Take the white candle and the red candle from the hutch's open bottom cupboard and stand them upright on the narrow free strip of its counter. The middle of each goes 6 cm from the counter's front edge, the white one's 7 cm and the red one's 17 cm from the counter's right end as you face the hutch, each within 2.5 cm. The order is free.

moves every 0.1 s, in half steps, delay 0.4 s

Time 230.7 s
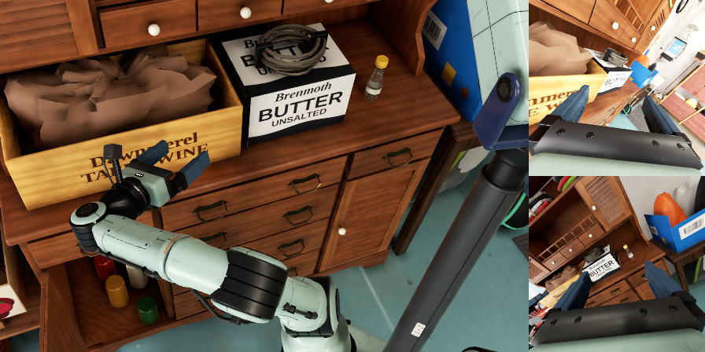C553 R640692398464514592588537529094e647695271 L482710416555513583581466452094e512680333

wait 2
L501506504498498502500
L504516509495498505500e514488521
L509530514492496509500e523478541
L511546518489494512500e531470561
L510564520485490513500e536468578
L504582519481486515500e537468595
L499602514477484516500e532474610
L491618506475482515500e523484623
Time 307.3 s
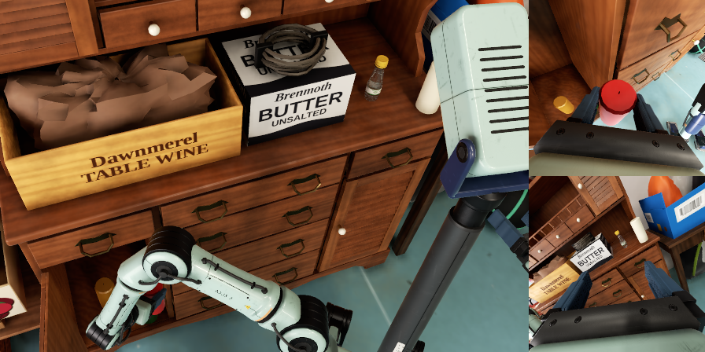C553 R640720397464514592588537529094e622715280 L455841410529559575593500463059e476743381

R502450502e507438497 L500448500e497448504
R502456502e507440497 L500452502e495452505
R502468502e509446498 L500464502e493462505
L500480500e495480507
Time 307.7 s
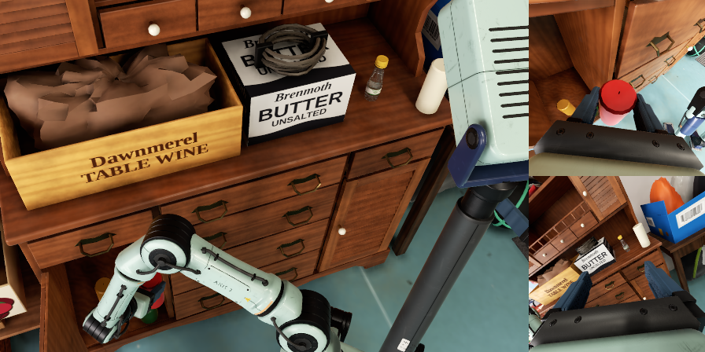C553 R640712397464514592588537529094e622707279 L455833410529559575593500463059e476736381

hold
hold
hold
L520486502500508500500
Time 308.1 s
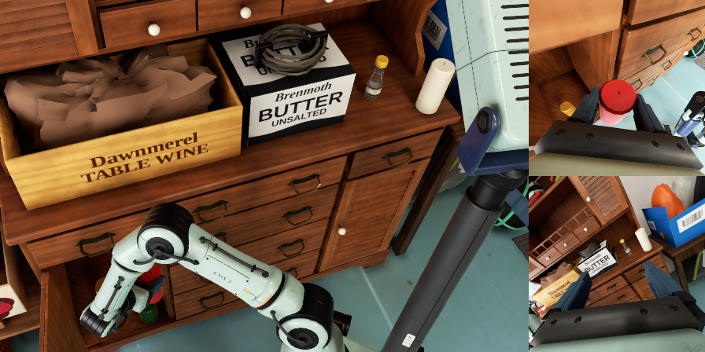C553 R640704398464514592588537529094e624698279 L455826410529559575593500463059e475728382

L540474504500514500500
L570456507500526500500
L590442509500532500500
L608432513502538498500
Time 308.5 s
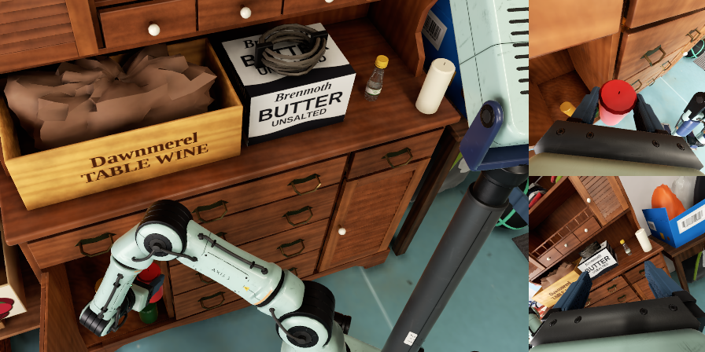C553 R640704398464514592588537529094e624696279 L455825410529559575593500463059e475727383

L617426517502542498500
L623422518502544498500
L626420521500544498500
L626418521500544498500
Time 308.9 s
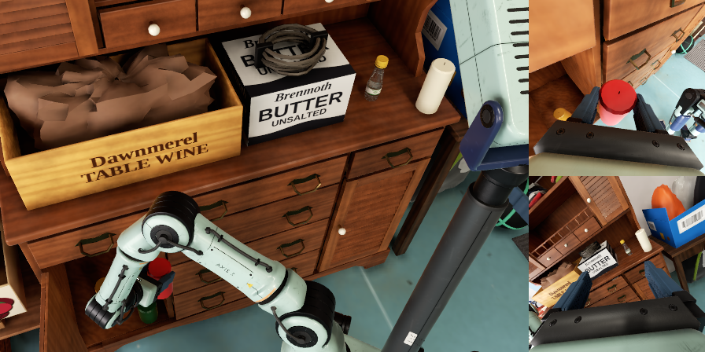C553 R640704398464514592588537529094e624696279 L464820411537560571588500453059e479721385

L626420524500542498500
L623420526502540498500
L623422530502538498500
L622420534503536496500
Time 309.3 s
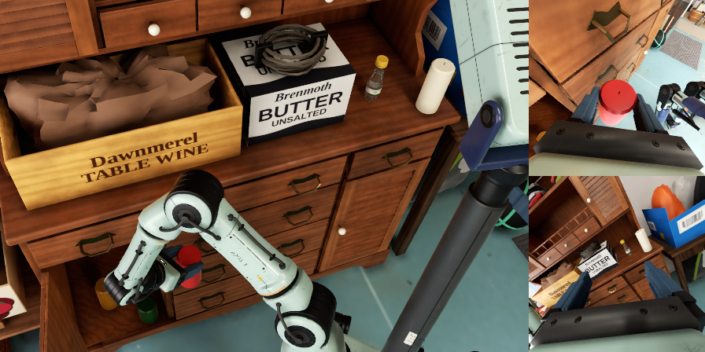C553 R640704398464514592588537529094e624696279 L483808414553559561575500434059e490709389

L619422537503534496500
L619422539503532496500
L616422543503530496500
L615422549501528496500
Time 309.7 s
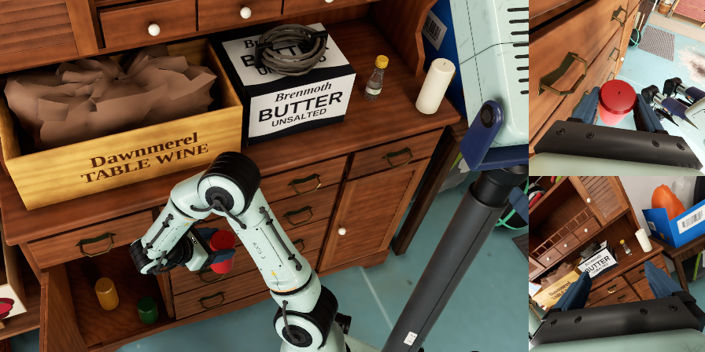C553 R640704398464514592588537529094e624696279 L503795418566558547558500419059e505698390

L612422552501524494500
L609422556501522494500
L609422558503520494500e554482474
L607424559503518496500
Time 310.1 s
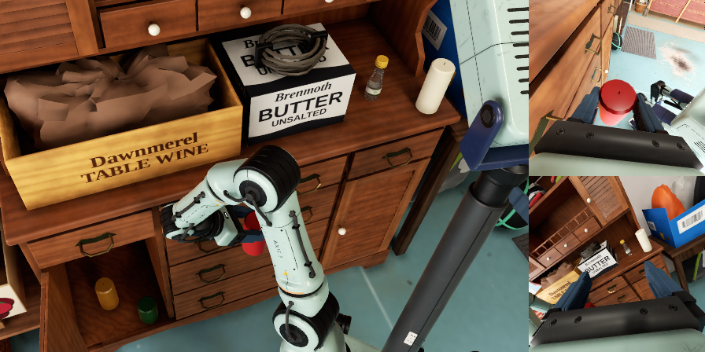C553 R640704398464514592588537529094e624696279 L523782425575557535542500409059e521689387

L606424561502516498500
L606424563500516498500
L603424565500514498500
L603424567500512498500
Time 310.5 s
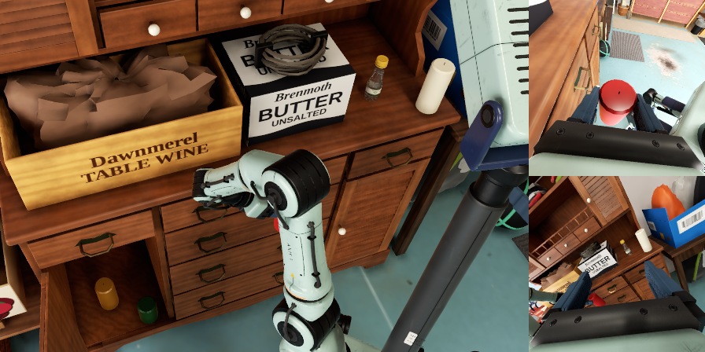C553 R640704398464514592588537529094e624695279 L543768435580555523528500404059e534684381

L603424569500510498500
L602426571500508498500
L602428573502506498500
L601430577
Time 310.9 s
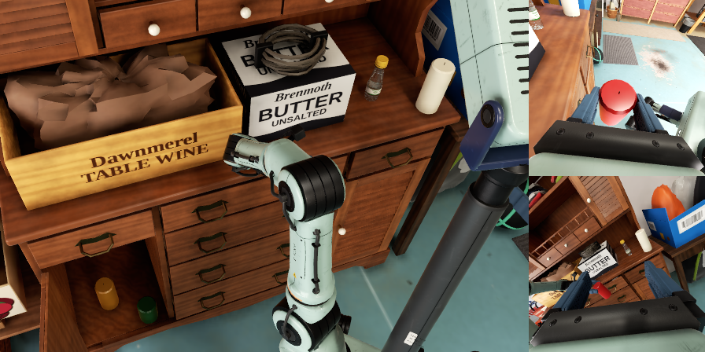C553 R641704398464514592588537529094e624695279 L558758444582554516520500402059e536683378

L600434581502500500500
L599438587500494500500
L596444592500486500500
L588452594500478500500
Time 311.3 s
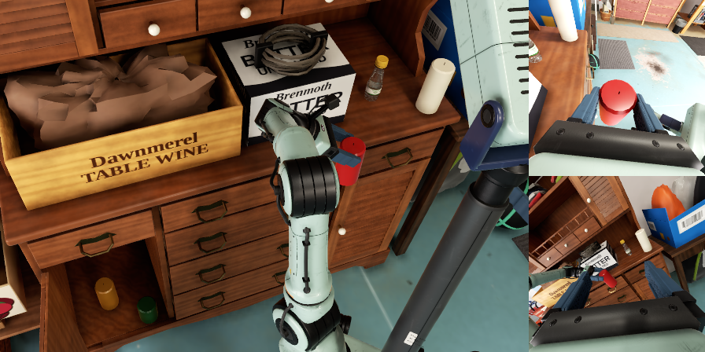C553 R641704398464514592588537529094e624695279 L575746455583554512514499401059e535684380

L579462595502470500500
L569474595502464500500
L561486595500458500500
L549500591500456500500
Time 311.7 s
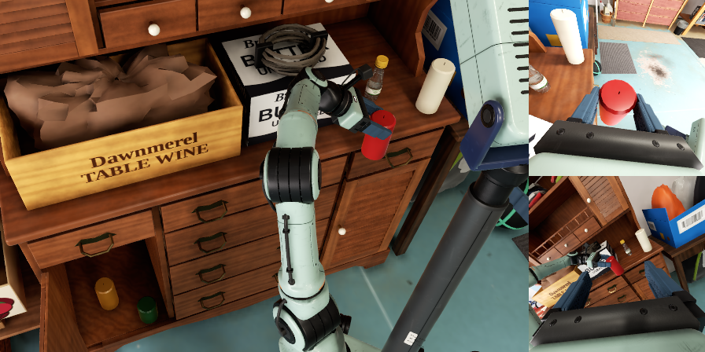C553 R641704398464514592588537529094e624695279 L594735470582555513516500401059e527690392

L540510587500454502500
L530520577500456502500
L522524567500462500500
L513530558502468500500
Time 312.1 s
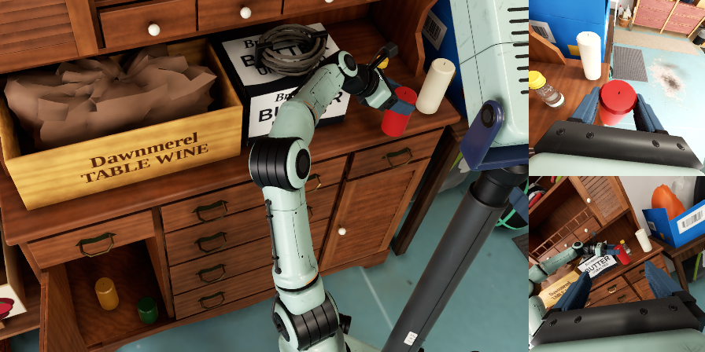C553 R640704398464514592588537529094e624695279 L604731483578556527532500405059e525695400

L507534550502474500500
L503534539502482500500
L501530527500488500500
L499520516
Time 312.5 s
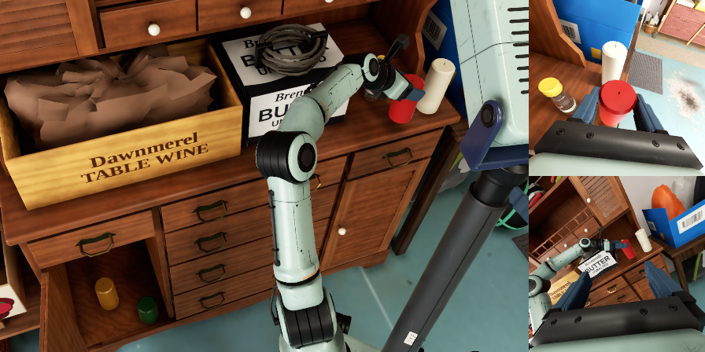C553 R641704398464514592588537529094e624695279 L610734496569557544554499416059e529698407

hold
hold
hold
hold
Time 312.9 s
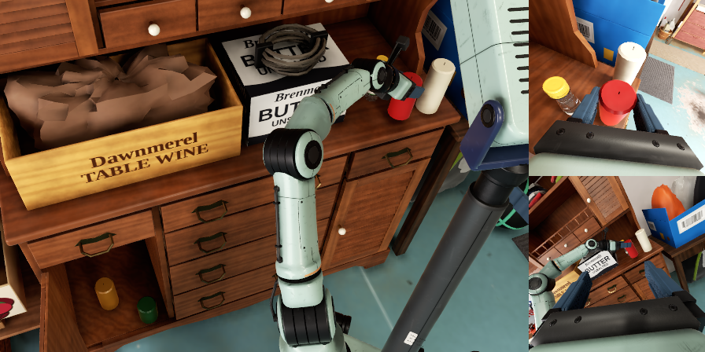C553 R641704398464514592588537529094e624695279 L611739503564557552563500423059e532700410

hold
L498506502
L497512504
L497516506
L499514504
L500510502
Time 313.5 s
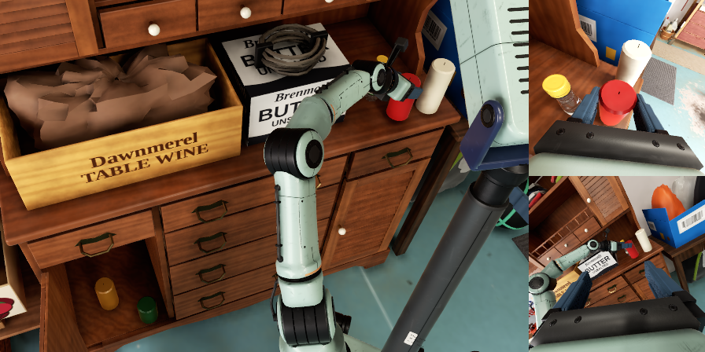C553 R641704398464514592588537529094e624695279 L611740504563557553564500424059e532701411

L502508500500500502519
hold
L500504500
L498504500500500500500e493506505
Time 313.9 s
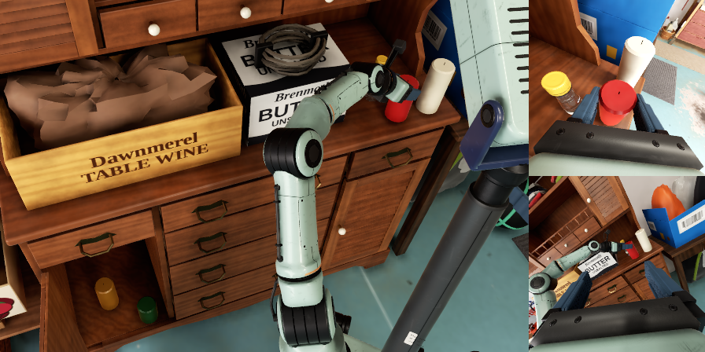C553 R641704398464514592588537529094e624695279 L611743505563557553564500424059e532702412

hold
hold
hold
hold
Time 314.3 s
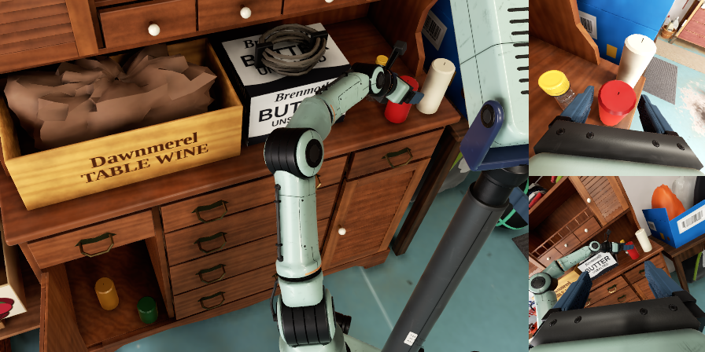C553 R641704398464514592588537529094e624695279 L611743505562558553564500423078e532702412

hold
hold
hold
hold
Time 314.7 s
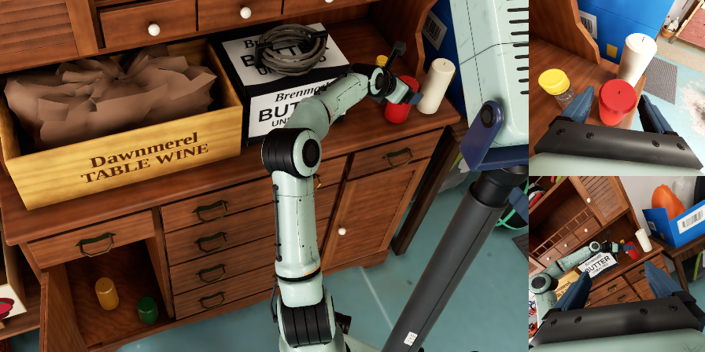C553 R641704398464514592588537529094e624696279 L611744505563557553564500423078e531703413

hold
L493486495
L486470489
L477454481
L472444474
L467432459
L462426444
L462428421
L464440403
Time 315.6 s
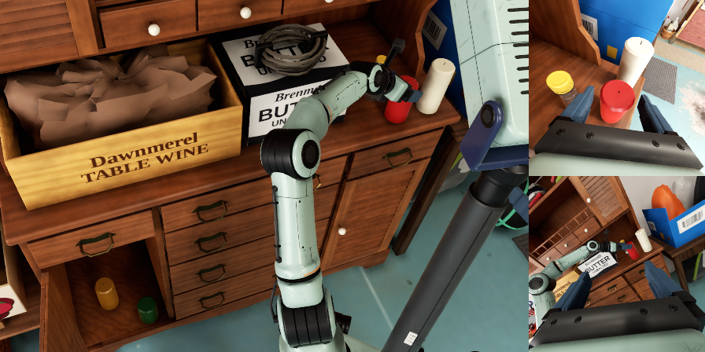C553 R641704398464514592588537529094e624696279 L609740504563557553564500424078e531701410

L469456388
L472472382
L475484387
L479492400
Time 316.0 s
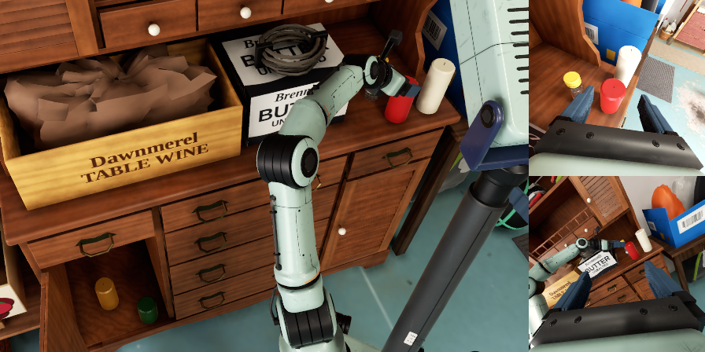C553 R640704398464514592588537529094e624696279 L603729495563557553565500424078e529694400

L482496417
L486498436
L492500460
hold
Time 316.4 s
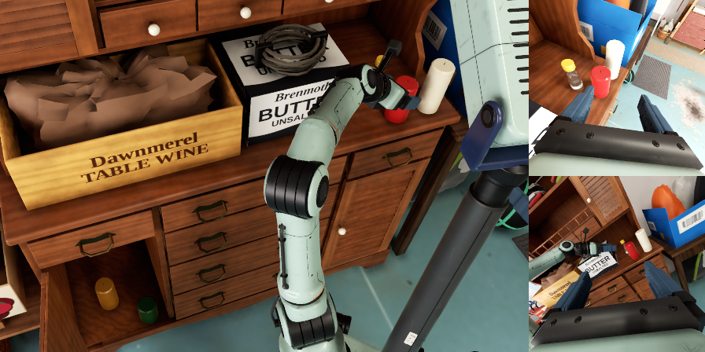C553 R641704398464514592588537529094e624696279 L598723477563557553565500424078e531684378

hold
hold
hold
hold
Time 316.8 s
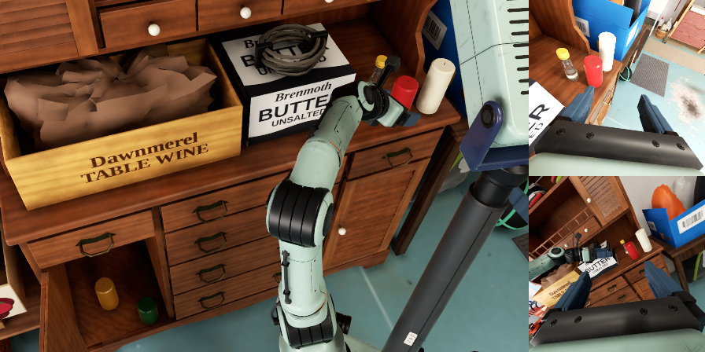C553 R640704398464514592588537529094e624696279 L596722465563557553564500424078e531682365

hold
hold
hold
hold
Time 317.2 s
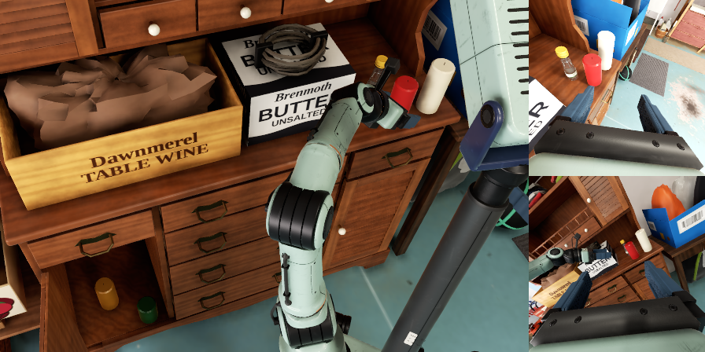C553 R641704398464514592588537529094e624696279 L596722464563557553564500424078e531682364

hold
hold
hold
hold
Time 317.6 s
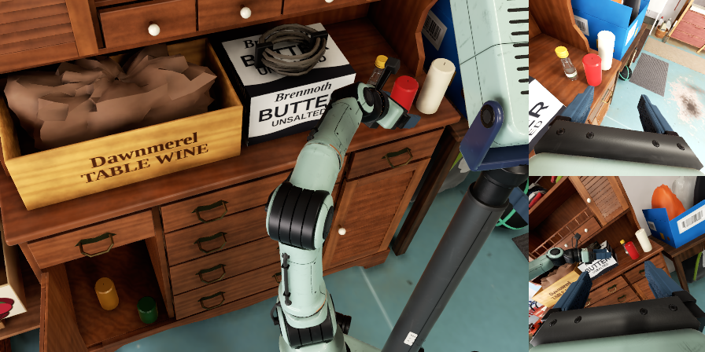C553 R641704398464514592588537529094e624696279 L596722465563557553564500423078e531682364

done
